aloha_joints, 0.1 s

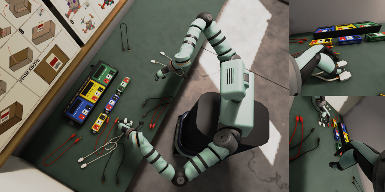R joints 130 65 -86 118 -117 77 -146, 519 -60 143, 5 -8 -100, 86 50 0, 13, tips 12 21 105, 13 57 105, 5 36 62. L joints 65 63 -35 91 93 -59 64, 669 199 13, 1 -61 -79, -100 -2 0, 17, tips 13 -19 104, 13 -60 105, 5 -36 63. Torso joints 119. Base. Camera 586 551 1333, 0 -38 -93, -98 -19 8
[1.129, 1.092, -0.603, 1.585, 1.628, -1.027, 1.115, 0.21, 0.013, -0.019, 0.104, 0.013, -0.060, 0.105, 0.005, -0.036, 0.063, 2.276, 1.134, -1.503, 2.055, -2.048, 1.342, -2.555, 0.16, 0.012, 0.021, 0.105, 0.013, 0.057, 0.105, 0.005, 0.036, 0.062, 0.119, 0.000, 0.000, 0.000]

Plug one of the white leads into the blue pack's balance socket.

[1.122, 1.099, -0.602, 1.599, 1.624, -1.024, 1.123, 0.21, 0.013, -0.018, 0.104, 0.013, -0.060, 0.105, 0.005, -0.036, 0.063, 2.276, 1.134, -1.503, 2.055, -2.048, 1.342, -2.555, 0.16, 0.012, 0.021, 0.104, 0.012, 0.057, 0.105, 0.005, 0.036, 0.062, 0.119, 0.000, 0.000, 0.000]
